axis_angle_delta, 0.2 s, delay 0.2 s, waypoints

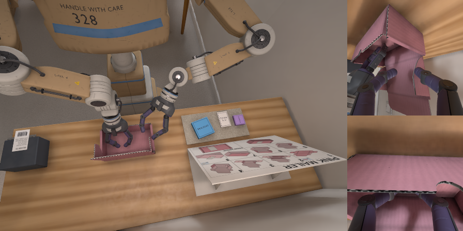R 427 -33 18, 42 1 -91, 1 100 1, 13, tips 0 -15 145, 0 15 146. L 419 88 115, 61 -55 -58, 67 74 0, 32, tips 0 26 147, 0 -23 147. Base. Camera 618 104 754, -37 13 -92, 16 98 7

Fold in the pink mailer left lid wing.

right position: -0.5 -0.6 -1.3; rotation: -0.63 0.50 0.60 1.1; gripper: 3.5; thumb: 0.0 -1.4 0.5; index: 0.0 0.7 0.3
left position: -2.2 0.2 0.1; rotation: -0.11 0.07 -0.99 0.4; gripper: 3.1; thumb: 0.0 -0.2 -0.1; index: 0.0 0.0 0.0
base: 0.0 0.0 0.0
